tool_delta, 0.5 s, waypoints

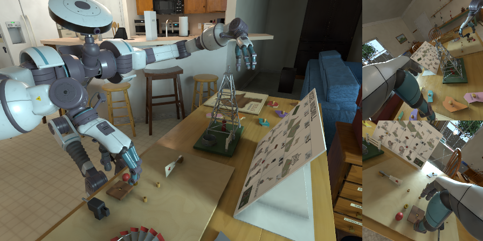R -185 401 493, -1 100 1, 88 1 -48, 79, tips 21 8 153, 34 108 155, 9 108 155. L 318 234 1101, 3 96 -29, -13 29 95, 119, tips 21 14 152, 30 -130 154, 6 -130 154. Camera 491, -1 44 90, 100 2 0

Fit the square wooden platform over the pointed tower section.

R489498519500500500501t500500500i500500500m500500500 L499500500500500500500
